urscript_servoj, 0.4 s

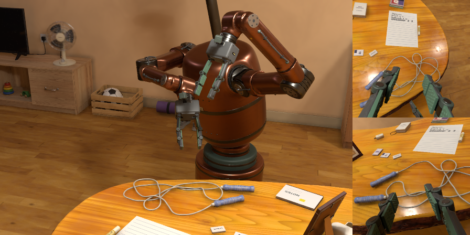R joints 112 -2 -64 62 -116 47 28, 549 490 895, 34 75 -57, 91 -41 0, 55. L joints -10 105 70 85 -92 102 22, 541 572 1130, 55 19 -81, 33 -95 0, 49. Torso joints 174. Camera 1352 1834 1663, -44 -81 -39, -88 48 0
servoj([1.9604, -0.0265, -1.1172, 1.0799, -2.0228, 0.8119, 0.4954]) # right
rq_move(153) # right
servoj([-0.1832, 1.8335, 1.2255, 1.4910, -1.6005, 1.7770, 0.3798]) # left
rq_move(165) # left
set_torso([0.174])

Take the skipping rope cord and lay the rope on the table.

halt
